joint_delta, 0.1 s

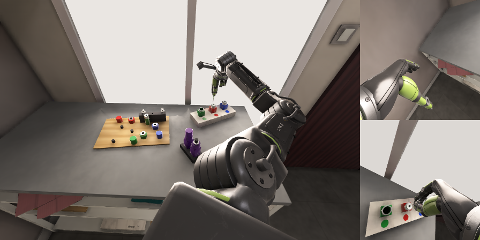R joints 122 116 -101 85 51 -79 40, 212 -775 169, -1 1 -100, 29 -96 -1, 5, tips 16 35 125, 24 55 126, 6 55 125, -10 42 60, -21 40 54. L joints 66 18 -40 93 32 -104 40, 579 111 231, 0 0 -100, -100 0 0, 96, tips 15 12 123, 21 -106 124, 4 -106 125, -13 -107 122, -28 -104 102. Torso joints 378. Base. Head -63 41. Camera 59 -78 575, 35 -67 -66, -89 -46 0

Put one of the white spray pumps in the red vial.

R497505498494499511494495t501504499i499497499m500498499r500500500l500501499 L501500500500500499500500 B500500500 E500500
